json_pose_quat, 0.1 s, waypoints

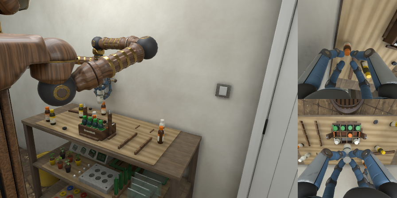R 596 11 1163, -1 -1 -100, 71 71 -1, 20, tips 0 -20 178, 19 0 178, -1 19 178, -20 -1 178. L 827 178 1011, 0 0 -100, -50 -87 0, 32, tips 0 26 179, 26 0 179, 0 -26 178, -26 0 179. Base. Camera -371 -839 1497, 85 42 -30, 46 -89 5
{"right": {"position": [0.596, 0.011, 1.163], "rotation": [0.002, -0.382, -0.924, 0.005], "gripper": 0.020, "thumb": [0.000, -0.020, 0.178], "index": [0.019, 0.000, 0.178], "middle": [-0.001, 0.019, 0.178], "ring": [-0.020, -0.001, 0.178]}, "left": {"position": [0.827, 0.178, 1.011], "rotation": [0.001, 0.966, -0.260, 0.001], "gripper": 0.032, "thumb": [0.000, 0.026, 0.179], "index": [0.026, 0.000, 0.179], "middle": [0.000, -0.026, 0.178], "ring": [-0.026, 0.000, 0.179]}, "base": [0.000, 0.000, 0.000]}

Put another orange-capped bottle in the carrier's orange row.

{"right": {"position": [0.599, 0.028, 1.101], "rotation": [-0.002, -0.379, -0.925, 0.001], "gripper": 0.005, "thumb": [0.000, -0.008, 0.171], "index": [0.002, -0.001, 0.168], "middle": [0.000, 0.000, 0.167], "ring": [-0.002, 0.001, 0.168]}, "left": {"position": [0.827, 0.177, 1.011], "rotation": [0.000, 0.966, -0.260, 0.001], "index": [0.026, 0.000, 0.178]}}
